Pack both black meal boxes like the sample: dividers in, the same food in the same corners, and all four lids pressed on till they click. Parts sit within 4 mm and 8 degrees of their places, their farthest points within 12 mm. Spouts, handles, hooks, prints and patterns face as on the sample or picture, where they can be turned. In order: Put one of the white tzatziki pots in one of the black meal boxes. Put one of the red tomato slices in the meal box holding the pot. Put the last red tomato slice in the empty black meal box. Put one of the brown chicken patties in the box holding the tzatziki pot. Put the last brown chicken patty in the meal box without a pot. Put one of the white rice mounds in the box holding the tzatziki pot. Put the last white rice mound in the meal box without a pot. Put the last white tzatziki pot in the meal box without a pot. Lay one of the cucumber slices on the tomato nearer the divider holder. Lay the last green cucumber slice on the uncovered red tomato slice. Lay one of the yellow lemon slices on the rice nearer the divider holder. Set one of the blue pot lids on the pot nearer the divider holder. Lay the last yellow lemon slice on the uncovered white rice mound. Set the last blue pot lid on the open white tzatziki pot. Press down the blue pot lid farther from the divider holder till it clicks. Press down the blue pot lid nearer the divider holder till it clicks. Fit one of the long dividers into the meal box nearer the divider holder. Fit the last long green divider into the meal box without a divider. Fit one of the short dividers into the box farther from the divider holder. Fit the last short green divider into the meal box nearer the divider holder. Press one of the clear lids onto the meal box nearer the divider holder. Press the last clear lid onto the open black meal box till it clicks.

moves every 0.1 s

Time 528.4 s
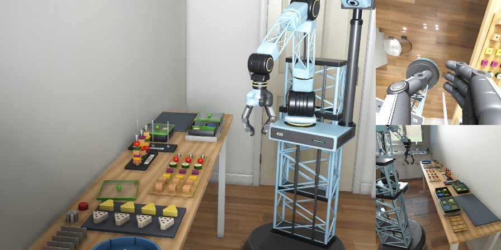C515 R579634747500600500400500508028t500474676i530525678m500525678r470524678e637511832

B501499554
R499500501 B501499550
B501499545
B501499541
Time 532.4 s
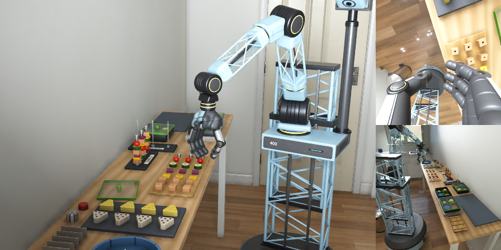C515 R519648712501600500417500556028t500474676i530525678m500525678r470524678e604523771

R440516507499520501500
R439516507500520501500
R439517506500520501500
R439517506500520501500
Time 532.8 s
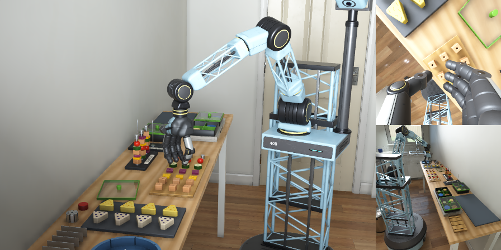C515 R492655714501600501438500579028t500474676i530525678m500525678r470524678e589535760

R440516507499519501500
R440516506499519501500
R439517506500520501500
R439517506500520501500
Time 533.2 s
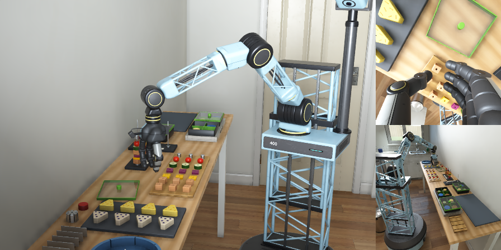C515 R465663717501600501464499593028t500474676i530525678m500525678r470524678e570551752

R440517506499519501500
R441516507499519501500
R444517506499518501500
R450518505499516500500
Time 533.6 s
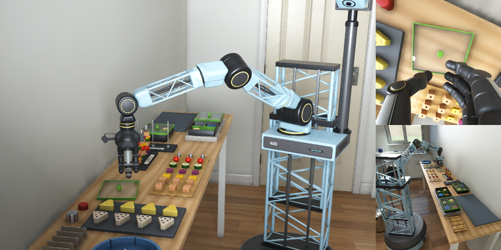C515 R440670719501600501491499600028t500474676i530525678m500525678r470524678e550572752

R466518503499511501500
R483517502499506501500
R495509500
hold
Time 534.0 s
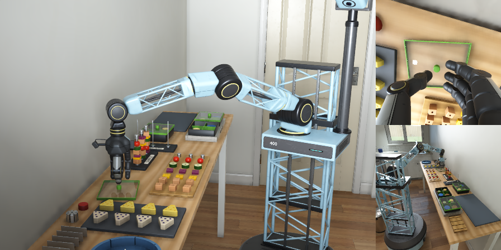C515 R433676720501600500500500600028t500474676i530525678m500525678r470524678e541584754

R500499499500500501500
hold
hold
hold
hold
